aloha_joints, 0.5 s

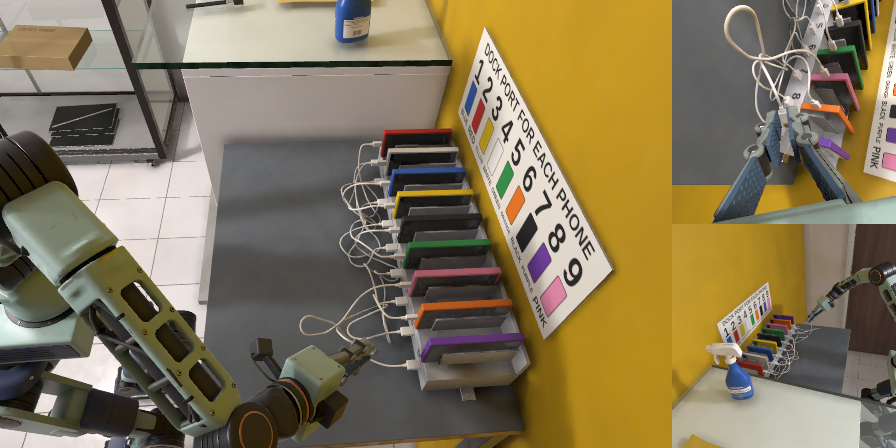R joints 33 34 -12 91 67 70 -36, 596 -205 107, 60 54 -60, 35 49 80, 11. Torso joints 267. Base. Camera 503 -477 802, 9 61 -79, 99 -10 4
[0.573, 0.591, -0.215, 1.592, 1.168, 1.224, -0.629, 0.08, 0.267, 0.000, 0.000, 0.000]

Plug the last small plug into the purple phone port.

[0.763, 1.088, -0.020, 1.026, 1.309, 1.671, -0.673, 0.00, 0.267, 0.000, 0.000, 0.000]
